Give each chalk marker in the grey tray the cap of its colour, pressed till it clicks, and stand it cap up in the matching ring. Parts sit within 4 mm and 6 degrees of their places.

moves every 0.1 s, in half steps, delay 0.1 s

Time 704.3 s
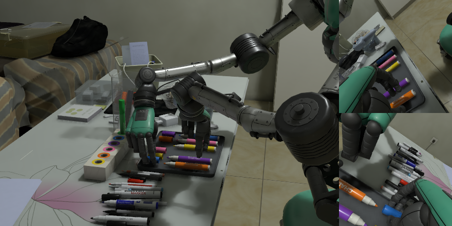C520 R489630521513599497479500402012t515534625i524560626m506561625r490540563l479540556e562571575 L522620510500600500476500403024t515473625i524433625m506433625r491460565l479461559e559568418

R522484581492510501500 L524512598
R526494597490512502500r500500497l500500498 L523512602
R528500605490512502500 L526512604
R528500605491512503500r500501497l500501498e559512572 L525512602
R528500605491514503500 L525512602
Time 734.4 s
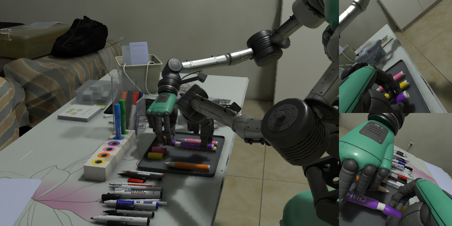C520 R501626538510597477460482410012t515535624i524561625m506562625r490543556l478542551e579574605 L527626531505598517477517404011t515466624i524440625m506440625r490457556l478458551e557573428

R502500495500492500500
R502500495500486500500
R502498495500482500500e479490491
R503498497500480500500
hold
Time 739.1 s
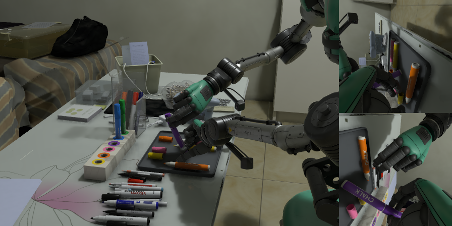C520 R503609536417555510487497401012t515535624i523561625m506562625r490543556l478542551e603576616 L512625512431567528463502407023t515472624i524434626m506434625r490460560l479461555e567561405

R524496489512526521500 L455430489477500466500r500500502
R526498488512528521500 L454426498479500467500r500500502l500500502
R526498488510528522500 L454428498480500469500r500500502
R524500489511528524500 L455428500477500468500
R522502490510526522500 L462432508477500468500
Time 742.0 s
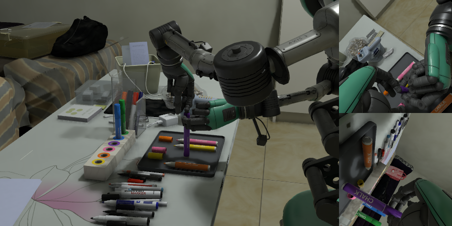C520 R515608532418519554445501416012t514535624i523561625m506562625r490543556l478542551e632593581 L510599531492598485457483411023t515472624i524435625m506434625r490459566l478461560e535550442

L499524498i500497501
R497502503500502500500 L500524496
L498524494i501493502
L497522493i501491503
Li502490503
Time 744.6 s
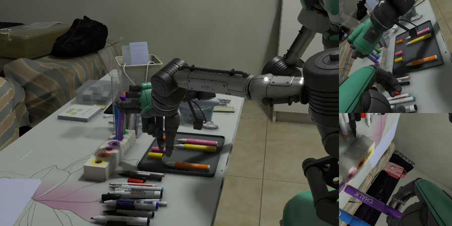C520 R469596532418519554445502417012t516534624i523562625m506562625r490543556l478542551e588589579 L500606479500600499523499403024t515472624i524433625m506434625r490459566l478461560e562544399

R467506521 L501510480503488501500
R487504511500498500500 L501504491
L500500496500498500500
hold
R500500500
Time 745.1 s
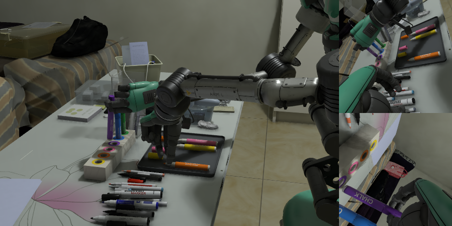C520 R463597536418519554446501416012t515535624i523562626m506563625r490543556l478542551e584587580 L500607475499600501530502405024t515472624i524433625m506434625r490459566l478461560e567542396

hold
R500500500497500497500
R502500499495500491500
R500500500493500488500
R500498500493500488500
R502498499494500489500
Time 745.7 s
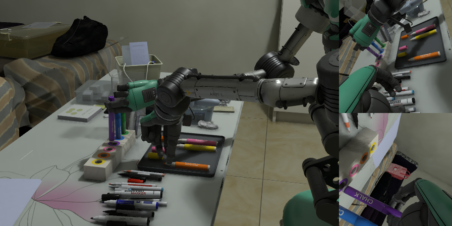C520 R463598536419526553446502416012t515535624i523562626m506563625r490543556l478542551e582586581 L500607475499600501530502405024t515472624i524433625m506434625r490459566l478461560e567542396

hold
R500500500499500496500
R500500500
hold
hold
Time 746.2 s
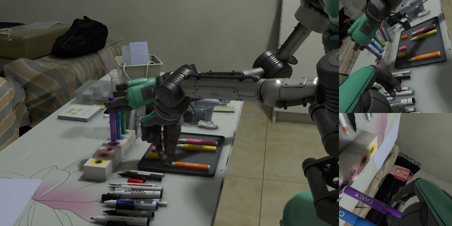C520 R463598536420531552446502416012t515535624i523562626m506563625r490543556l478542551e581585582 L500607475499600501530502405024t515472624i524433625m506434625r490459566l478461560e567542396

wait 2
R501500502
R501502502
R501506502
R500508500
R500508500
R500508500
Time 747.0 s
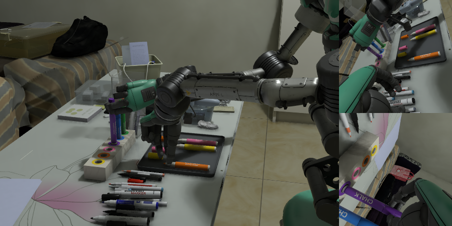C520 R463599536420531552446502416012t515535624i523562626m506563625r490543556l478542551e582586581 L500607475499600501530502405024t515472624i524433625m506434625r490459566l478461560e567542396

R500508500
R500510500
R500510500
R502512499
R502512499
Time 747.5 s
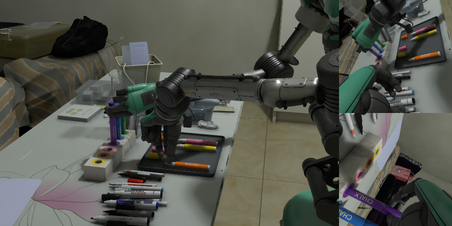C520 R463602536420531552446502416012t515535624i523562626m506563625r490543556l478542551e582586581 L500607475499600501530502405024t515472624i524433625m506434625r490459566l478461560e567542396

R500512500t500510497i500494498m500494498
R500510500
R500510500
R500510500
R501510502
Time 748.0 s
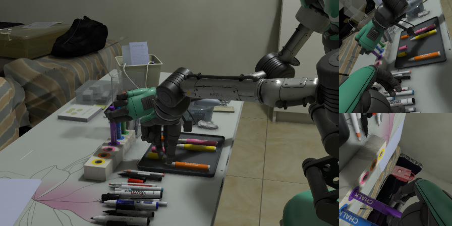C520 R463605536420531552446502416012t515535624i524561625m507562625r490543556l478542551e583587580 L500607475499600501530502405024t515472624i524433625m506434625r490459566l478461560e567542396

R501508502
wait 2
Rt500509497i499496499m499496498
Rt500504498i500498499m500498499
Rt500499500i500501500m501500500
Rt500499500m500501500
Rt500499500i500502500m500502500
Rt500498500i500502500m500503500
Rt500496500i500504500m500504500
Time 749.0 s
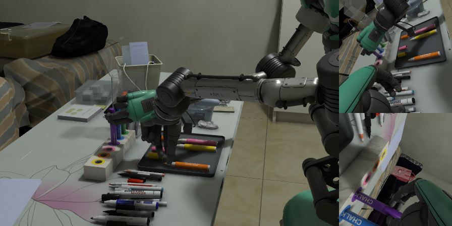C520 R463607536420531552446502416016t515532624i524563625m507563625r490543556l478542551e583587579 L500607475499600501530502405024t515472624i524433625m506434625r490459566l478461560e567542396

Rt500496500m500503500r500500501l500500501
Ri500502500m500501500r500499502l501498503
Rt500498500r500498506l501497504
R502498499r500499504l500499503
R514498491m499500500l500499502
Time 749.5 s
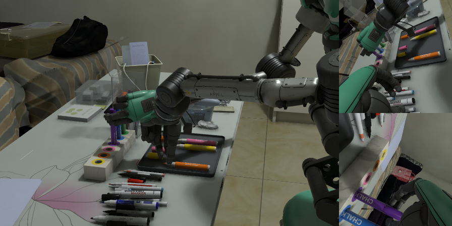C520 R463607536420531552446502416023t515528624i524567625m507567625r490541559l479540553e583587579 L500607475499600501530502405024t515472624i524433625m506434625r490459566l478461560e567542396

R529496481r500500502l500500502
R543498478495498493500
R551502481491496482500r500500502
R546510491488494468500r500500502l501500502
R536516504485492459500r500500502 L501500502
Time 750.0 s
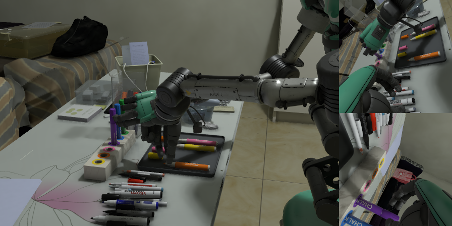C520 R471607532422537550447503415024t515528624i524567625m506567625r490541563l478540557e587588581 L500607475499600501530502405024t515472624i524433625m506434625r490459566l478461560e567542396

R526518514481490454500r500500502 L507502519500502500500
R526520518477490451500l500500502 L518508542500508500500
R524518519477490451500r500499501 L531512572500516500500
R523520517479488450500r500499501 L541516598500520500500
R523520517479488450500 L547520615498522501500e454538549
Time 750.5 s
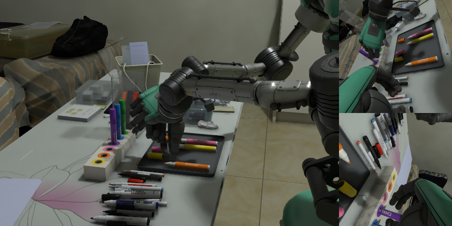C520 R479613534439572535457507410024t515528624i524567625m506567625r490541565l478539559e583584591 L504609483500600502525502403024t515472624i524433625m506434625r490459566l478461560e564545398

R523520517479490450500 L549520620498524501500e450540559
R522522519479490450500 L550520622500526500500e450542568
R522522518477490451500 L551520624500526500500e454544577
R522522518477490451500 L551522624500526500500e455542585
R521522516479490450500 L551520624500526500500e460538592
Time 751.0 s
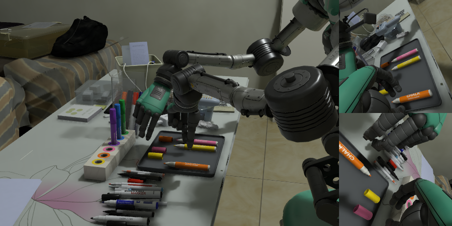C520 R487620538474595515469506405024t515528624i524567625m506567625r490540566l478539560e577578594 L516614513500600501503501400024t515472624i524433625m506434625r490459566l478461560e552556414

R518522515481492454500 L552520622500524500500e464536599
R517516511483492461500 L552518622500524500500e470530603
R514514510487494471500 L548524610500522500500e478526600
R508508505491496482500 L539528594501520502500
R505504502497498491500 L526530563501514502500
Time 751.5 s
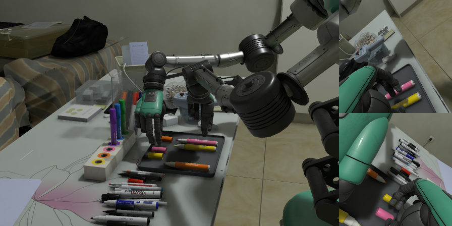C520 R492625540508600499478501402024t515528624i524567625m506567625r490540566l478539560e569574590 L528619542500600500483500401024t515472624i524433625m506434625r490459566l478461560e543564440

L514530531
L503522509
hold
hold
hold
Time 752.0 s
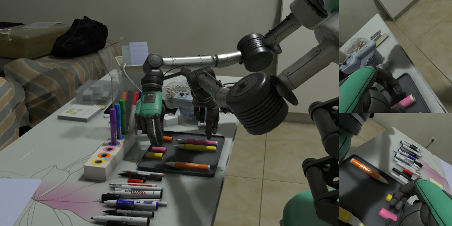C520 R494626540514599497479500402024t515528624i524567625m506567625r490540566l478539560e568574589 L533626553500600500475500403024t515472624i524433625m506434625r490459566l478461560e543567449

R500514500t500504500i500496500m500496500 L499512498t500497500i500503500m500504500
R499528498t500503500i500498500m500498500 L499526498t500496500i500504500
R499530498t501509498i500496499m500496499r500500498l501500498 L502532499500502500500i500504500
R500524500t500499500i500499500m500499500r500501500l501500500 L502524499t501496499i499501500m500502499
R500518500t500505499i500497499m500497499r500500499l500500499 L500518500t500499500i500501500m501500500
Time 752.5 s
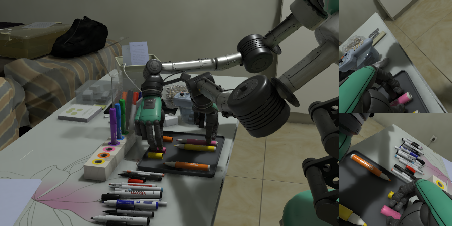C520 R493631540514599497479500402015t515533624i524563625m506563625r490540565l479539559e568574588 L533631553500600500475500403016t515469624i524437625m506438625r490459566l478461560e544569450

R500516500t500498501i500500501m500499500r500500501l500500501 L500514500
Rt500502500i500499500m500498500 L501510502i500501500m500499500
Rt501509498i499496499m500496499r500500498l500500498 L500504500t500498500m500501500
Rt501514496i499493498m500494498r500500497l501500497 Lt501493498i499503499m499504498r500500498l501500498
Rt501510496i499495498m500496498 Lt501492498m500505499r500500497
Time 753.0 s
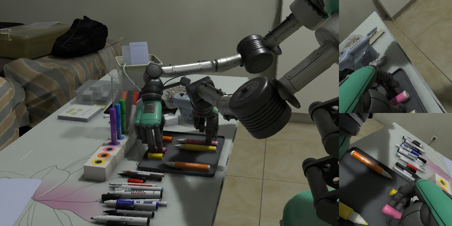C520 R493633540514599497479500402013t515533624i523562625m506561625r490540565l478539558e568574587 L533634553500600500474500403015t515468624i524438625m507438625r490459566l478461560e545570451

Rt500510497i499494498m500494498r500500497l501501498 Ll501500497
Rt501513496i499492498m500493498r500500497l501500498 Lt501490497i499505499m500506498r500500497l501500497
R502498499t501514495m500493497l500500498 L500496500t501489496r500500497
R502484499t501515495r500500497l500500498 L500484500t501487496i499507498m499507497l500500498
R500468500500502500500m499493497l500500498 L499470498t501486496r500500497l500500498
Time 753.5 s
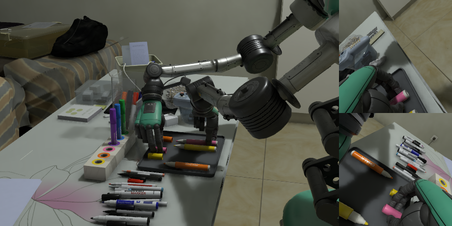C520 R494633540514599497479500402012t515534624i523561625m507561625r490540560l479540555e568574587 L533633553500600500475500403012t515466624i523438625m507439625r490460561l479461555e545570450

R501460502496506501500r500501497l500501498 L497462486504500499500i499508498m499508497l500500498
R503464503491512503500 L494464468507500497500t501485495r500499497l500499498
R507480506487518505500 L487478443514498497500e510490430
R507494508483522506500r500501499l500501498 L484492427518498496500
R507502508485520506500 L484500429518498496500r499499498l500499499
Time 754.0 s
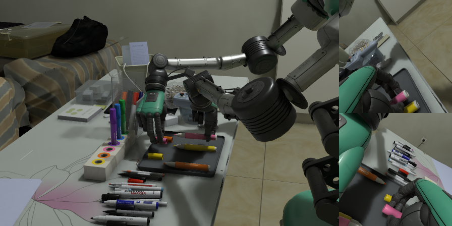C520 R494626541510599489470493405012t515534624i523562625m506561625r490541557l478541552e572576591 L531626545501600507475507403012t515466624i523439625m506440625r491459558l479460553e545568442

R507500506487516505500 L487502443516500496500
R504500505491512503500r499501499e523508515 L492502460509500497500
R503500503492508501500 L495502474506500498500m500508496r500499499l500499499
L498498488
hold
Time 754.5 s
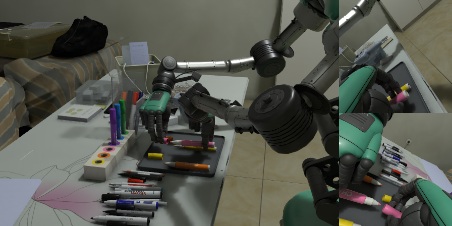C520 R495626542506598479459483410012t515534624i523562625m506561625r490542556l478542551e580580595 L528626534503598517476518404011t515466624i523439625m506440625r490458556l478459551e551567428

hold
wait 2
R503500497501496502500 L500500500
R505498492501492502500
R505498490500490500500 Lt500485495
R505496492500492500500
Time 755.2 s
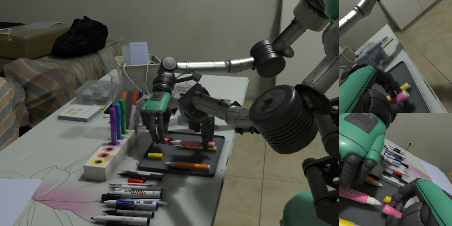C520 R496626541506598479462483409012t515534624i523562625m506561625r490542556l478542551e580580595 L528626533504598517476517404011t515466624i523439625m506440625r490457556l478458551e551567428

R514498493500494500500
R523498493500496500500
R526500495
R522498496
R514498497
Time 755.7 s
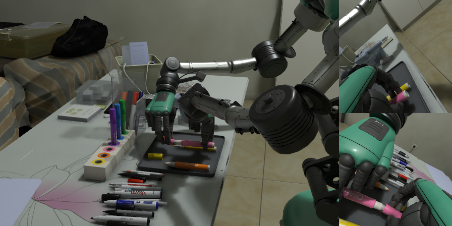C520 R500626539507598479466483408012t515534624i523562625m506561625r490542556l478542551e581581595 L528626533504598517476517404011t515466624i523439625m506439625r490457556l478458551e551567428

R506498498
R502500499
hold
hold
R503500501500502500500
R503500503500504500500
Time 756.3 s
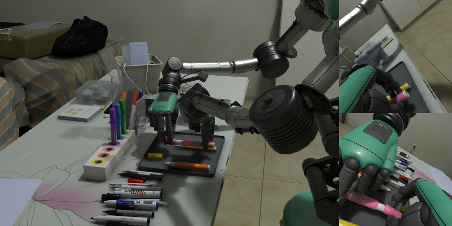C520 R501626539507598479466483408012t515534623i523561625m506561625r490542556l478542551e583581596 L528626533504598517476517404011t515466624i523439625m506439625r490457556l478458551e551567428

hold
R501500497500500500500
R502498495500492500500
R504498494500486500500
R505500496500482500500
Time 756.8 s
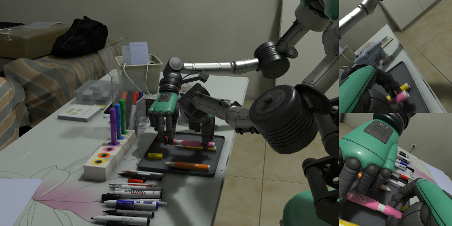C520 R501626539506598479465483408012t514534623i523561625m506561625r490542556l478542551e583581596 L528626533504598517476517404011t515466624i523439625m506439625r490457556l478458551e551567428

R505500496500482500500
R503498497499486498500t505515495m500491496r500501500
hold
R504500499
hold
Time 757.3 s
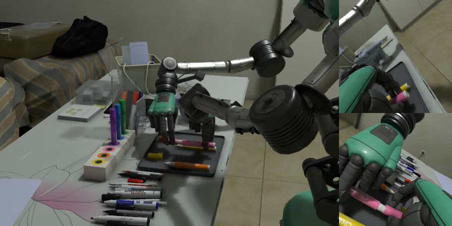C520 R502626538510598480478483404012t514534623i523561625m506562625r490543556l478542551e579580595 L529626533504598517476517404011t515466624i523439625m506439625r490457556l478458551e551567428

hold
R499500503500506500500
R495500504500512500500
R496500506500518500500
R500498506500524500500
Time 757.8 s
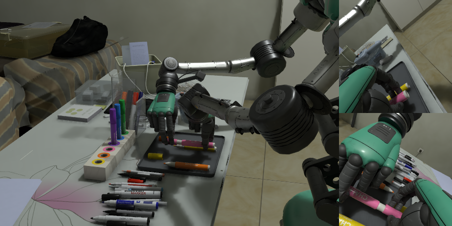C520 R501626539509598480473483405012t515534623i523561625m506561625r490543556l478542551e580580595 L528626533504598517476517404011t515466624i523439625m506439625r490457556l478458551e551567428

R501498504500518500500
R501498502
hold
hold
R503500501500504500500 Lt500486495i499508497
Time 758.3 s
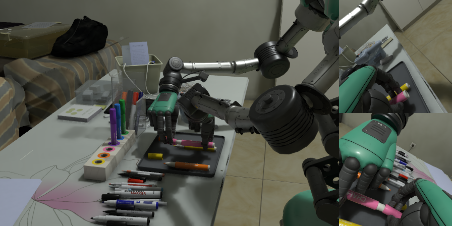C520 R501626540507597479463483409012t515534624i523561625m506561625r490543556l478542551e584581596 L528626533504598517476517404011t514466624i523439625m506439625r490457556l478458551e551567428

R503500503500508500500
R504500500
R503500497499500498500
R502500495499492498500
R502498495500486500500
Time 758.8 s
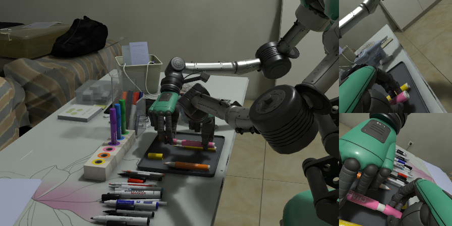C520 R501626540507597479461483410012t515534624i523561625m506561625r490543556l478542551e585582597 L528626533504598517476517404012t514466624i523440625m506440625r490457556l478458551e551567428

R504498494500482500500
R507500495500480500500
R505500496500486500500
hold
hold
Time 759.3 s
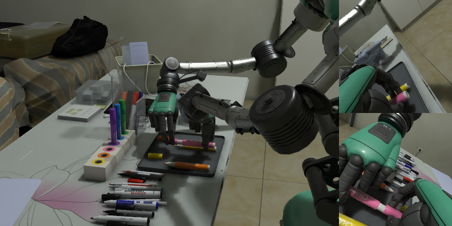C520 R502626539509598480473483405012t514534623i523561625m506561625r490543556l478542551e581580595 L529626533504598517476517404012t514466624i523440625m506440625r490457556l478458551e551567428

hold
R500500500499504498500t505515495
R497500503499510498500
R496500506500518500500
R498498507500524500500
R501498504500518500500
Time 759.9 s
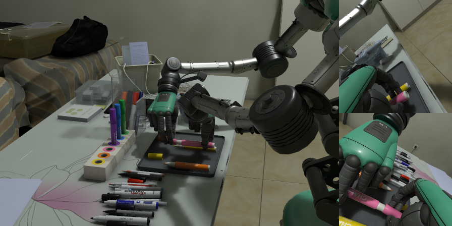C520 R501626540508597479465483408012t516534624i523561625m506561625r490543556l478542551e582581596 L528626533504598517476517404012t514466624i523440625m506440625r490457556l478458551e551567428

hold
hold
Lt502485496i499506498
hold
R503500501499498498500
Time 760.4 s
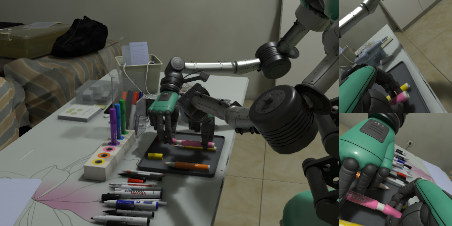C520 R501626540507597479460483410012t516534624i523561625m506561624r490543556l478542551e585582597 L528626533504598517476517404012t514466624i523440625m506440625r490457556l478458551e551567428

R503500501499496498500
R501500497499494498500
R502500495
R502500495500492500500
R503498497500486500500
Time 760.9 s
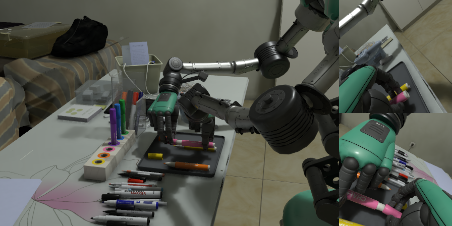C520 R501626540508597478462483409012t516534624i523561625m506561624r490543556l478542551e584581596 L528626533504598517476517404012t515466624i523440625m506440625r490457556l478458551e551567428

R505498496500480500500
R505500496500480500500
R505500496500486500500
hold
hold
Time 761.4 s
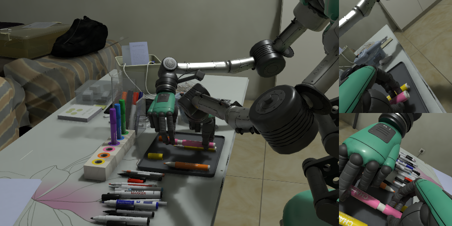C520 R502626539511597480475483405012t515534624i523561625m506561625r490543556l478542551e580580595 L529626533504598517476517405012t515466624i523440625m507439625r490457556l478458551e551567428

hold
R498500501499504498500
R495500504499510498500
R496498506500520500500
R499498509501524502500
R502498506501518502500t502515495
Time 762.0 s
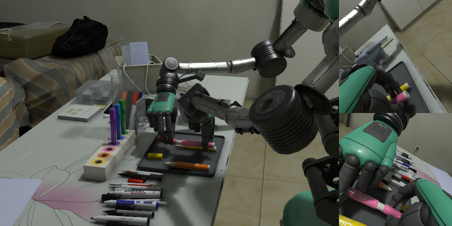C520 R501626540510597478466483407012t516534624i523561625m506560624r490543556l478542551e581580595 L528626533504598517476517404012t515466624i523440625m506439625r490457556l478458551e551567428

hold
Rt500515495m499494498
R498500501
hold
hold
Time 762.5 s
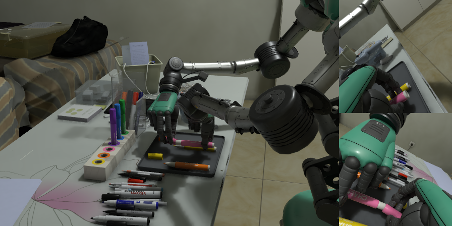C520 R501626541508597478461483409012t516534624i523561625m506561625r490543556l478542551e584581597 L528626533504598517476517404012t515466624i523440625m506440625r490457556l478458551e551567428

R499498498500494500500
R497498497500488500500
R499500496500490500500
R500500494500494500500
R502498493500492500500
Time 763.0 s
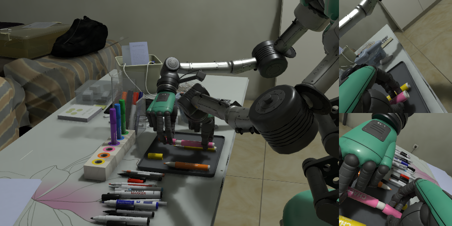C520 R501626540509597479467483407012t516534624i523561625m505561625r490543556l478542551e582581596 L528626533504598517476517404012t515466624i523440625m506440625r490457556l478458551e551567428

R502498495500486500500
R503500497500482500500
R503500497500480500500
R504498499500486500500
hold
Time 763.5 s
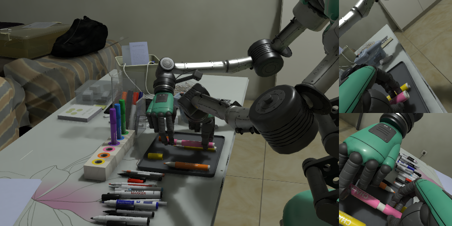C520 R501626539512597480480483404012t515534624i523561625m505561625r490543556l478542551e578579594 L528626533504598517476517404012t515466624i523440625m506439625r490457556l478458551e551567428

hold
hold
R496500501500506500500
R493500505500512500500
R495498508500520500500
R498498507500524500500
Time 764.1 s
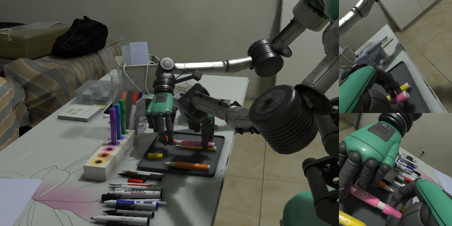C520 R501626540511597480476483405012t515534624i523561625m505561625r490543556l478542551e578579594 L528626533504598517476517404012t515466624i523440625m506440625r490457556l478458551e551567428

hold
R501500502500506500500
hold
hold
R502498499501506504500
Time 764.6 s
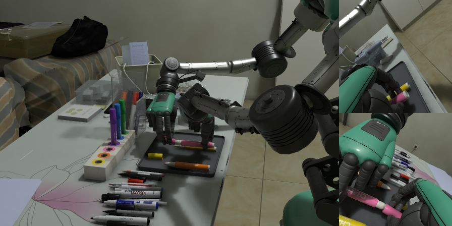C520 R501626540509597479467483407012t515534624i523561625m505561625r490543556l478542551e581581596 L528626533504598517476517404012t515466624i523440625m506440625r490457556l478458551e551567428

R506498498502510506500
R506498500501508504500
R504498500 Lt501485495m499508497
R502498499
hold
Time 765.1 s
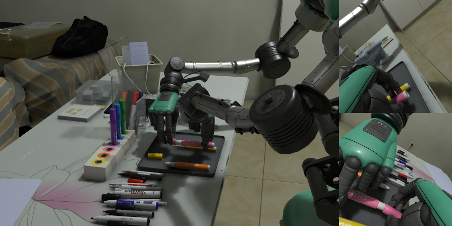C520 R501626540506598479462483409012t515534624i523561625m505561625r490543556l478542551e584582597 L528626533504598517476517404012t514466624i523440625m506440625r490457556l478458551e551567428

Rt501515495m500492496
hold
R500500500
hold
R499502498499500498500
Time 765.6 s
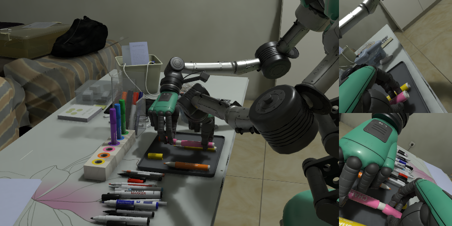C520 R501626540506598479462483409012t515534624i523561625m506561625r490543556l478542551e584582597 L528626533504598517476517404012t514466624i523439625m506440625r490457556l478458551e551567428

R499500498499498498500
R500500496
hold
hold
hold
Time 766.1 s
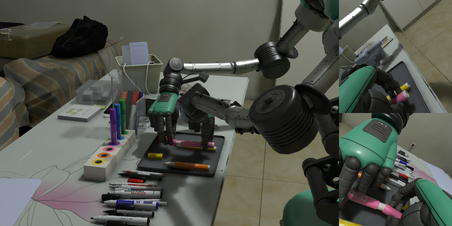C520 R501626540507597479463483409012t515534624i523561625m506561625r490543556l478542551e584582596 L528626533504598517476517404012t514466624i523439625m506440625r490457556l478458551e551567428

R500498500500492500500
R501498497500486500500
R503498497500480500500
R505500496500480500500
R503498497
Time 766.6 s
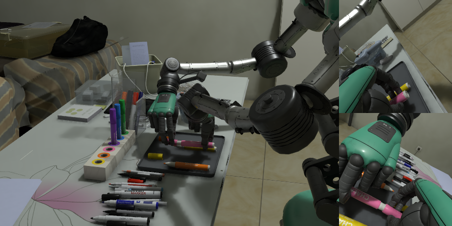C520 R502626539509597480473483405012t515534624i523561625m506561625r490543556l478542551e581581595 L528626533504598517476517404012t514466624i523439625m506440625r490457556l478458551e551567428

R502500499500496500500
hold
R500498500
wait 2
R501492497502494506500 L496500501502500506500
R499484498502488512500 L493498503504500516500
